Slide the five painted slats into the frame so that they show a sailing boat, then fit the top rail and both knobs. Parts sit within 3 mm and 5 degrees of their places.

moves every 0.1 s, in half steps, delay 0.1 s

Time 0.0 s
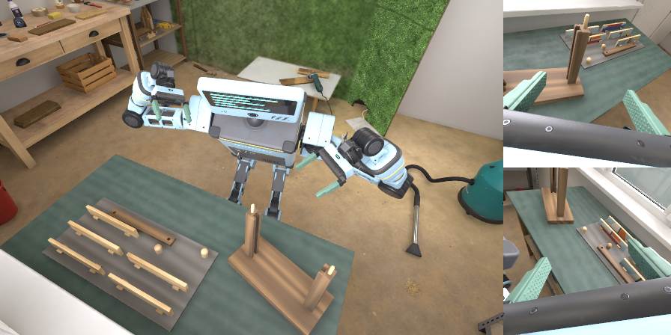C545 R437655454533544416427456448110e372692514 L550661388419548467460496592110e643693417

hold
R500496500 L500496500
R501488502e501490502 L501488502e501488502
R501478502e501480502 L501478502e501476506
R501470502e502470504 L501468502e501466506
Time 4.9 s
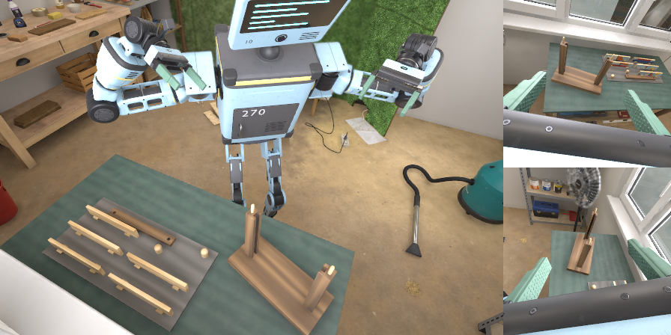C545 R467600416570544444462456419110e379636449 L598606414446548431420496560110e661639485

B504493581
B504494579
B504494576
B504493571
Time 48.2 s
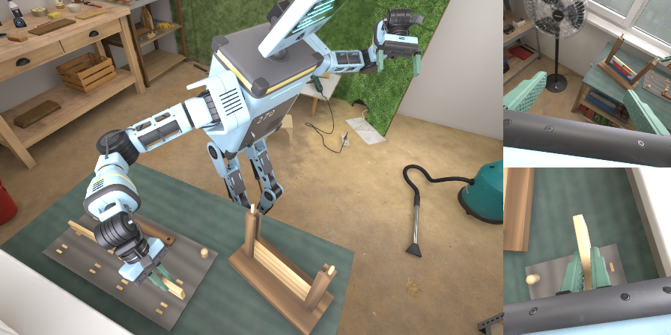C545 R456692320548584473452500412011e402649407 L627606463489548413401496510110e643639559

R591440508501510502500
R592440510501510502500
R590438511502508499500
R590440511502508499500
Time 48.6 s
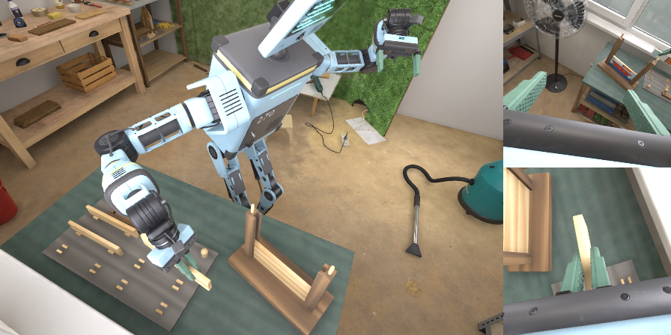C545 R475679322545585471446499416011e405644400 L627606463489548413401496510110e643639559

R590440511501510502500
R590440511501510502500
R590438511501508502500
R590440511500508500500
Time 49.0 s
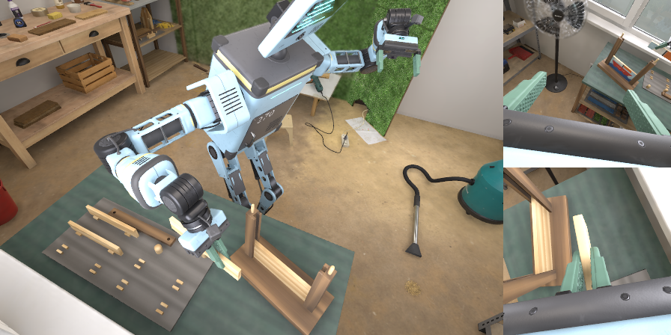C545 R494666325542585469441500420011e412637389 L627606463489548413401496510110e643639559

R592440510500508500500
R592444510503508501500
R594446511503508501500
R597454512500506500500e576450455
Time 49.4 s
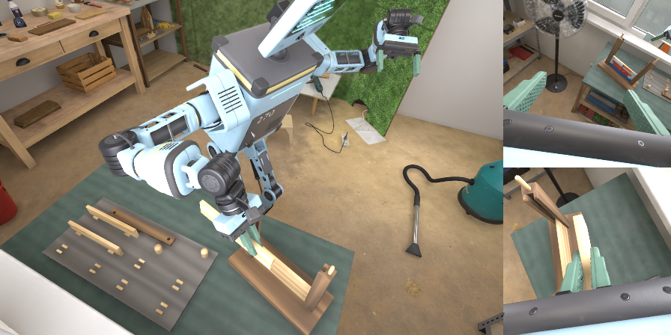C545 R514654327540586468436501423011e424626377 L627606463489548413401496510110e643639559

R601466512500506500500e581454461
R602484509
R600498505
R577516504
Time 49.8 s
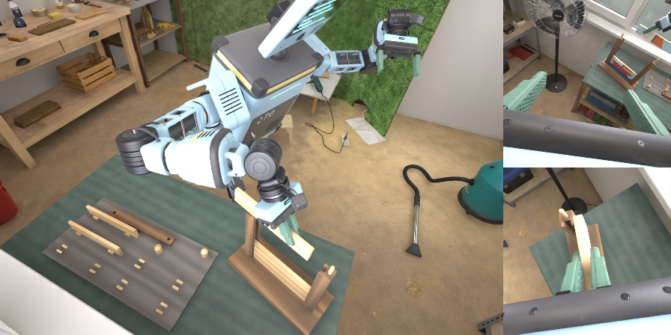C545 R535647330538586467433501426011e441615369 L627606463489548413401496510110e643639559

R540532503
R513530502
hold
hold
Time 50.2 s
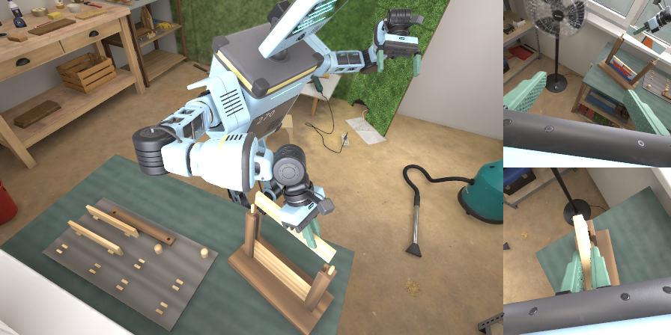C545 R546652331538586467433501426011e450612366 L627606463489548413401496510110e643639559

hold
hold
R499518498
R499536498
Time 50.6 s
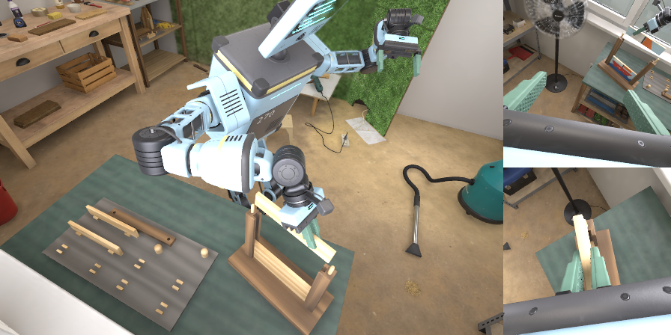C545 R546652331538586467433501426011e450612366 L627606463489548413401496510110e643639559

R500544500
R500538500e500518496
R500528500
R498522501501500502500
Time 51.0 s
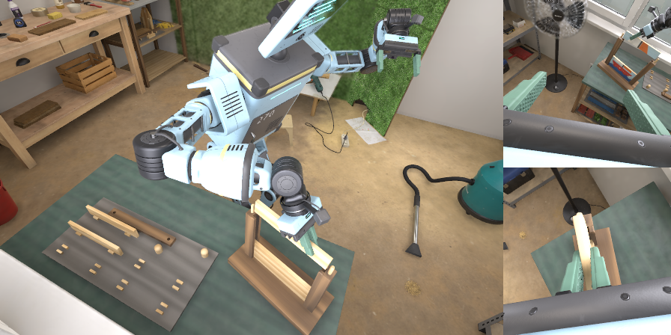C545 R546661330538586467433501426011e450615366 L627606463489548413401496510110e643639559

R502518499
R504516498
R504514498
R502516499499500498500
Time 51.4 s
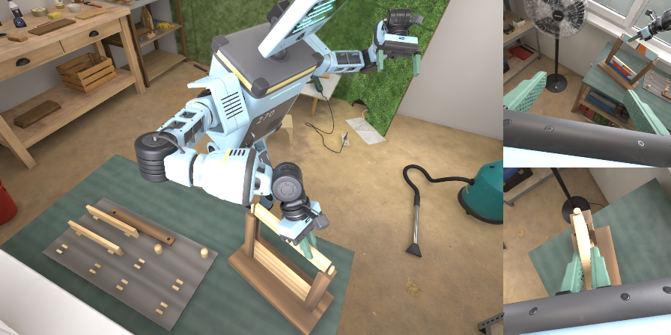C545 R546664330537587467433501426011e450616365 L627606463489548413401496510110e643639559

R500528500495500496500
R498544501494500492500
R498564501
R498580501499500498500
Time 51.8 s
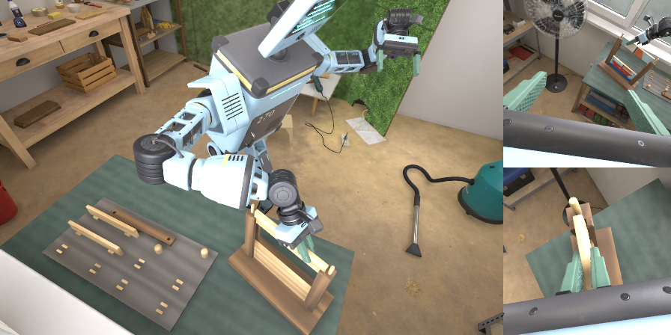C545 R546672330541584464433501426011e448619365 L627606463489548413401496510110e643639559

R500592500e515506494
R501594502e521504493
R500576500e520502494
R500558500e518498495
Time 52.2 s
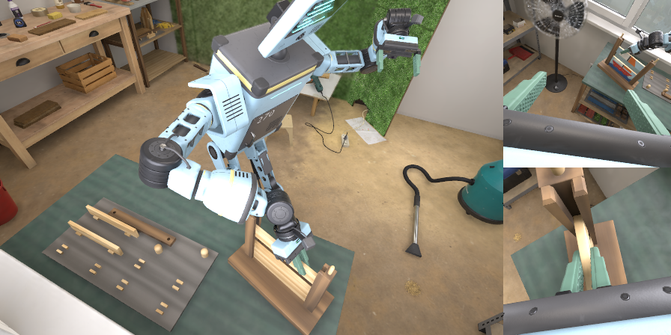C545 R546691331541584464433501426011e451621364 L627606463489548413401496510110e643639559

R500538500e516498496
R500528500
R498514501
hold
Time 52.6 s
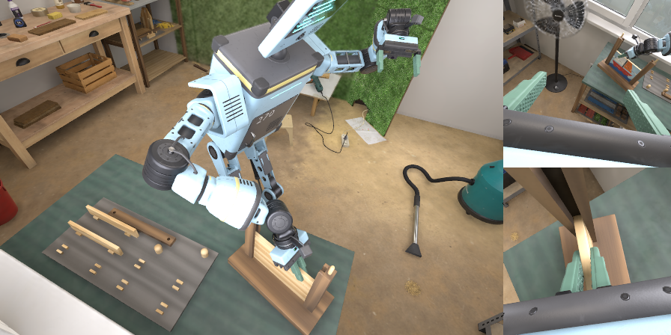C545 R546699330541584464432502426011e454622363 L627606463489548413401496510110e643639559

hold
hold
R500502500500500500521
R500500500
hold
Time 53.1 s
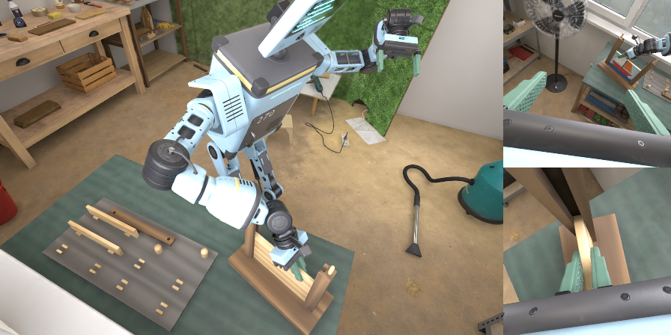C545 R546699331541584464432502426020e454622363 L627606463489548413401496510110e643639559

hold
hold
hold
R500472500
R499444498
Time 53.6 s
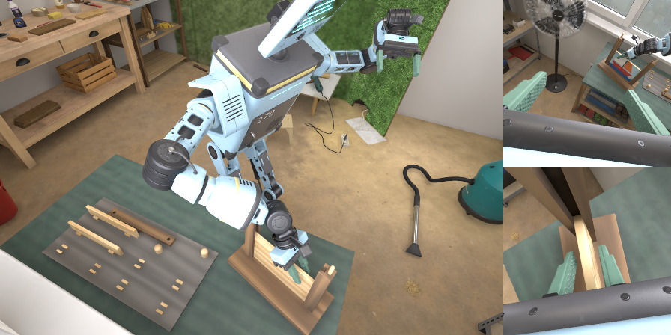C545 R546699331541584464432502426032e454622363 L627606463489548413401496510110e643639559

R493424490
R479424477
R455446454
R430478437
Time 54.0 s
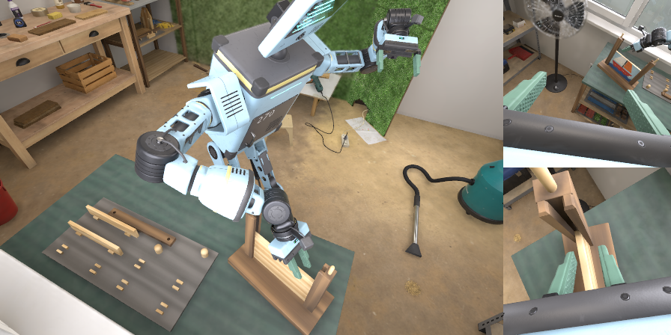C545 R543683327541584464433501426032e449617365 L627606463489548413401496510110e643639559

R407502450500498500500
R395512477500496500500
R393518512500496500500
R397520537501496502500
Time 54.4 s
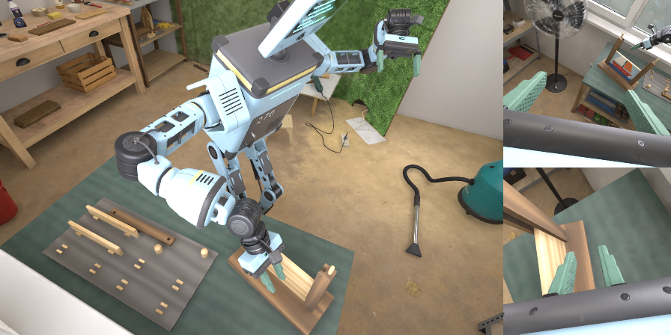C545 R523683319542584465434501425032e434622371 L627606463489548413401496510110e643639559

R400524547499494503500
R402524550501494502500e414574580
R400522551501494502500e423568589
R398522552501494502500
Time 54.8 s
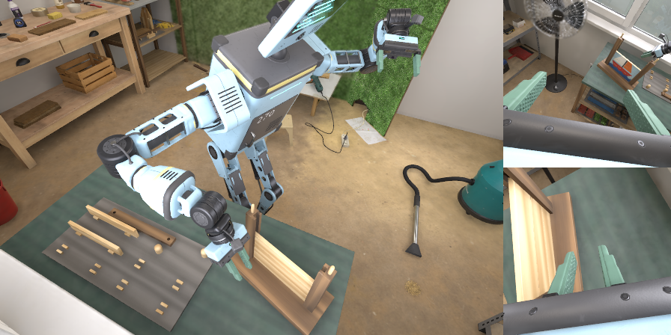C545 R501688329543584466437501422032e414637386 L627606463489548413401496510110e643639559

R400524551501494502500
R402522550501494502500
R400524551501494502500
R400524551501494502500e465530609
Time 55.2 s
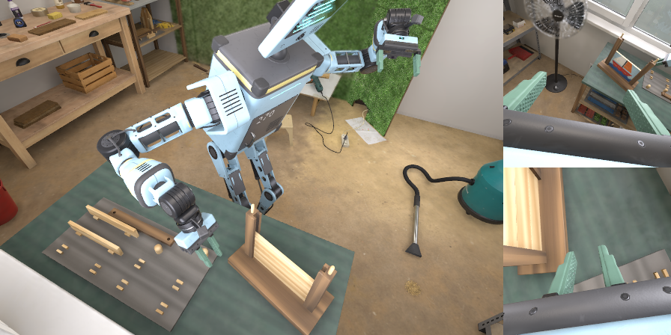C545 R480692339543584468441500420032e402651408 L627606463489548413401496510110e643639559

R401522553502494499500e475522606
R400522551503494501500e479512604
R400522551501494502500e488510597
R400522551501494502500
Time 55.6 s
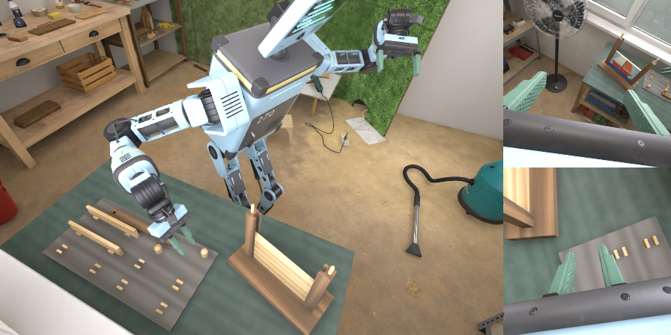C545 R459697350544584470444500417032e396656431 L627606463489548413401496510110e643639559

R400522551500494500500
R400522551500492500500
R403522552501492502500
R403522552501494502500
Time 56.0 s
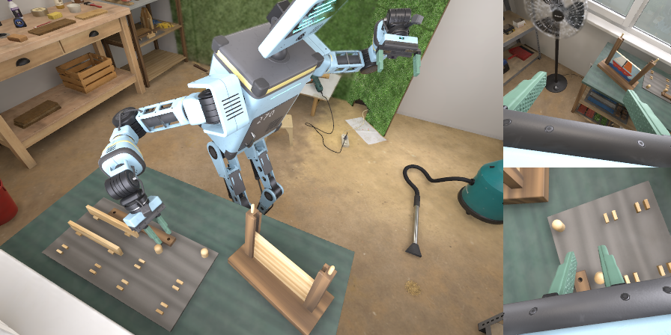C545 R437702361546584472448499414032e396658451 L627606463489548413401496510110e643639559

R400522551501494502500
R400522551501494502500
R402522550500494500500
R402522550502494499500
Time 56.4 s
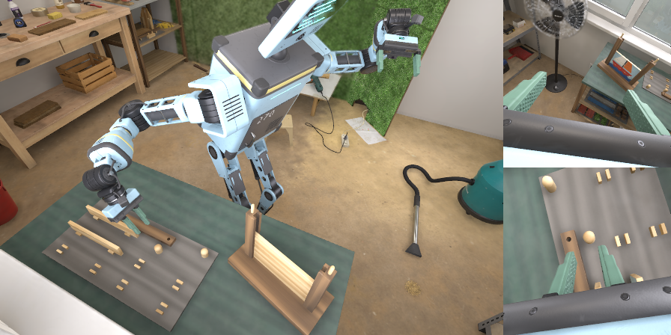C545 R416706372546585473452499412032e398657463 L627606463489548413401496510110e643639559

R405520551503494501500
R412518547501494502500
R431516537
R451512526500496500500
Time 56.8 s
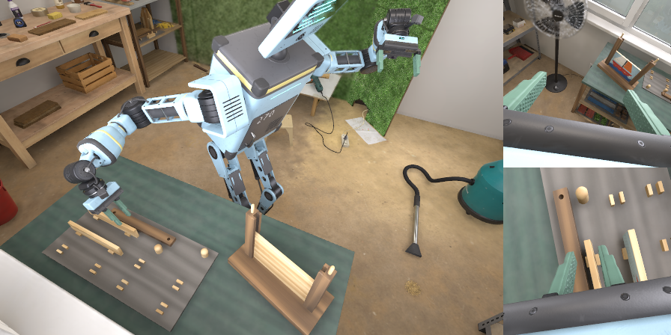C545 R396711382547585475455499411032e398656467 L627606463489548413401496510110e643639559

R474506514
hold
R501500497501500502500
R502500499
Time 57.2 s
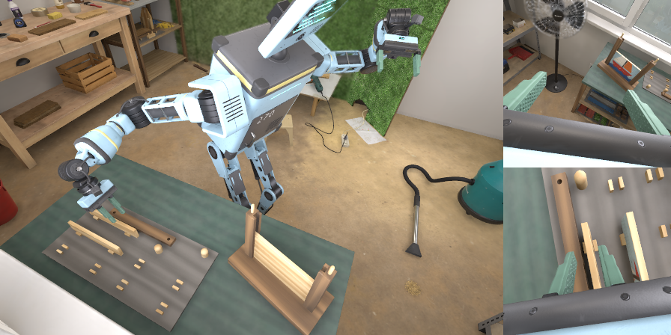C545 R391712385547585476457499410032e398656467 L627606463489548413401496510110e643639559

R500504500
R500522500
R501540497
R501550497
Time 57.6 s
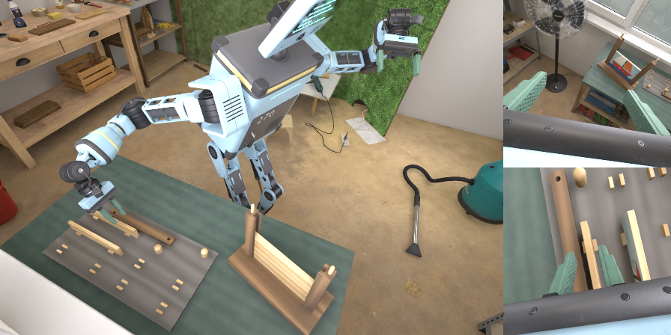C545 R391715384547585476457499410032e398656467 L627606463489548413401496510110e643639559

R501550497
R499544498
R500538500e509522495
R500522500e508518498
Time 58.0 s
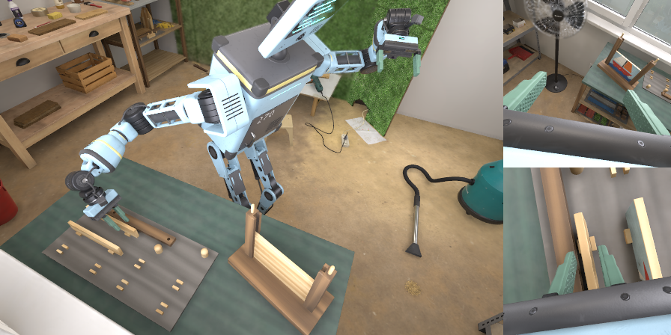C545 R391725384547585476457499410032e400661465 L627606463489548413401496510110e643639559

Re504510500
hold
R500500500
R500500500500500500468
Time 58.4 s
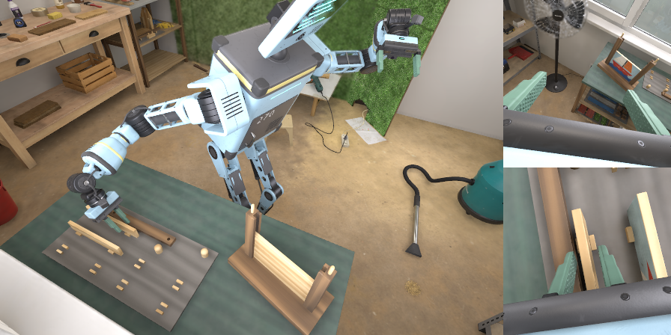C545 R391727384547585476457499410032e401664464 L627606463489548413401496510110e643639559

hold
hold
hold
R500496500
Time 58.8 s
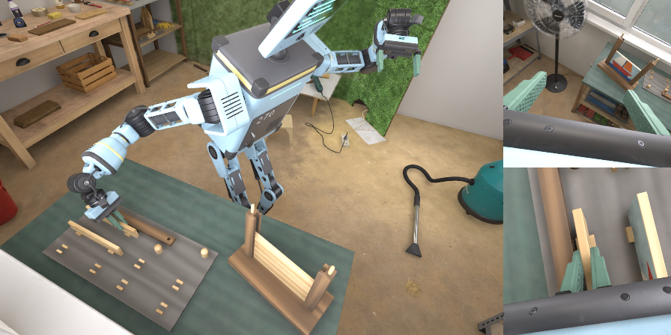C545 R391727384547585476457499410011e401664464 L627606463489548413401496510110e643639559

R500474500
R500446500
R503418501
R511402499
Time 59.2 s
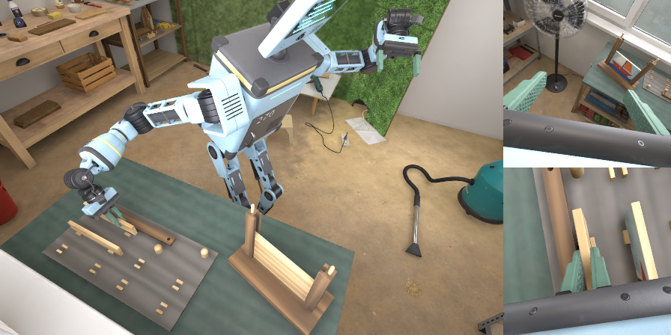C545 R391719384547585476457499410011e400661465 L627606463489548413401496510110e643639559

R531402490500502500500e496472518
R553412481500504500500e502494512
R572428473500506500500e500496504
R585442468500506500500e498498496
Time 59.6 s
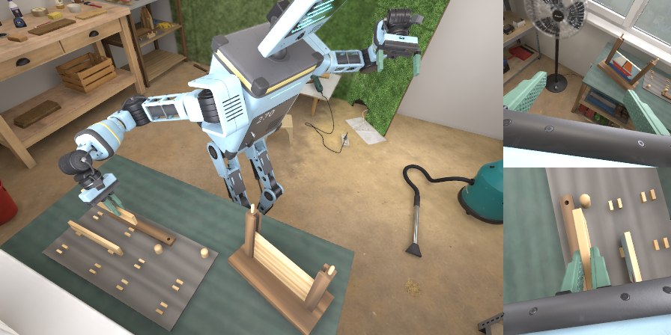C545 R399699381546586475455498411011e398655469 L627606463489548413401496510110e643639559

R593450466500506500500e500516484
R595456465500506500500e499520473
R593456466501506502500e494508467
R593454466501506502500e486490462
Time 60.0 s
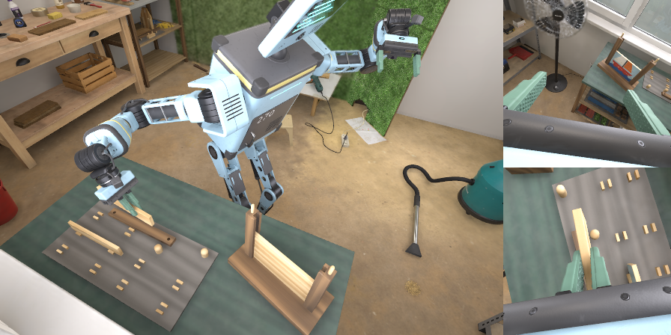C545 R419689375544586474451499413011e398657466 L627606463489548413401496510110e643639559

R593454466500508500500
R593456466502508499500
R595456465500506500500
R595456465500506500500e496508416
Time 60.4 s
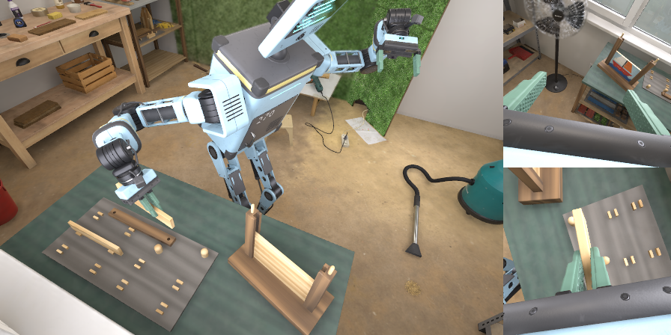C545 R440679368542587473446500416011e395654456 L627606463489548413401496510110e643639559

R595454465500506500500e499506405
R595454465500508500500
R596456467500508500500
R596452467500506500500
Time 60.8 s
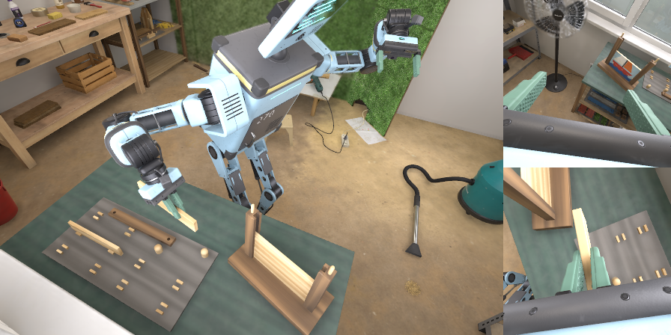C545 R460669361540587471442500418011e394652436 L627606463489548413401496510110e643639559

R596454467500506500500
R595454465500508500500
R595454465500508500500
R594454468500506500500
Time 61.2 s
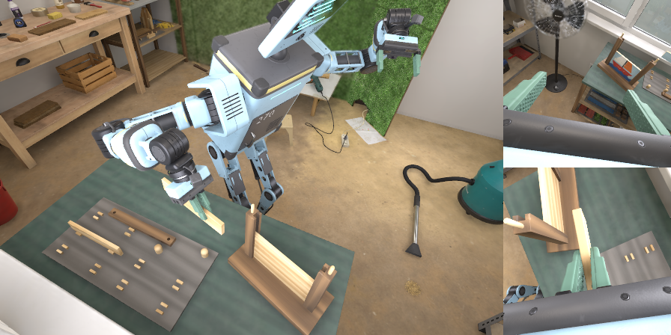C545 R481660354538587470438500421011e398644412 L627606463489548413401496510110e643639559

R594456468502506499500
R596456467500506500500
R598460466500506500500
R598466468500506500500
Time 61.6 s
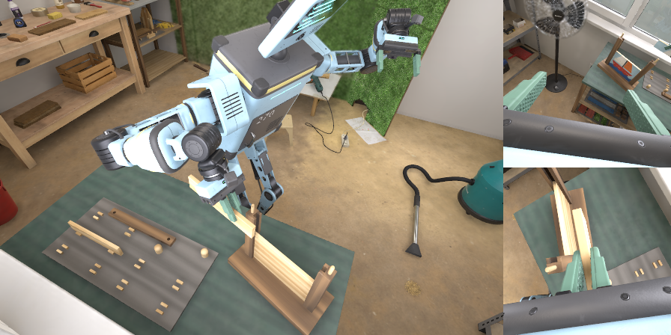C545 R501650347537588469435500424011e411633390 L627606463489548413401496510110e643639559

R600472467500504500500
R601480464500502500500
R603490463
R604498465
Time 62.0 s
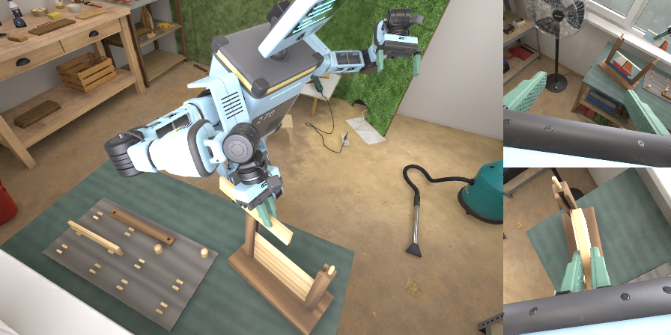C545 R523645339536588469433501426011e429623374 L627606463489548413401496510110e643639559

R599504465
R588512469
R557524479
R523532492
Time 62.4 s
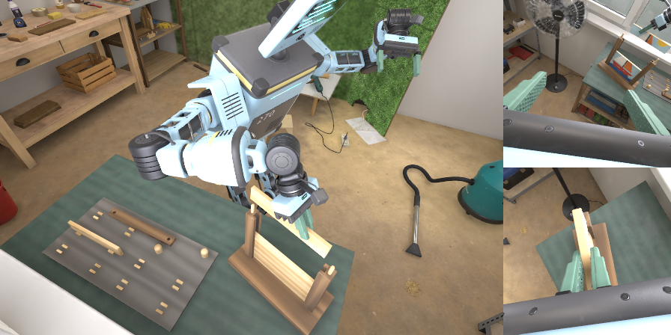C545 R543647333536588469433501426011e448616366 L627606463489548413401496510110e643639559

R504522498
R497508499
hold
hold
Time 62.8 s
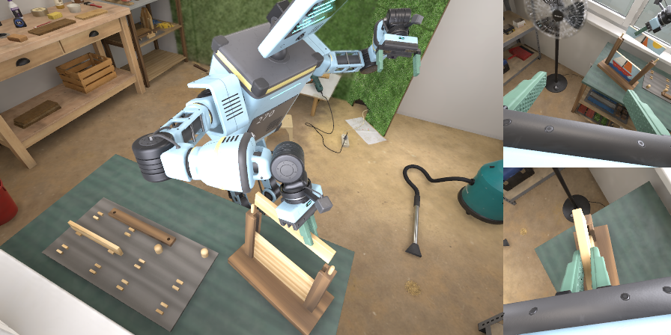C545 R544650332536588469433501426011e450617365 L627606463489548413401496510110e643639559

R500520500
R500538500
R500544500
R498536501501502502500e496500500
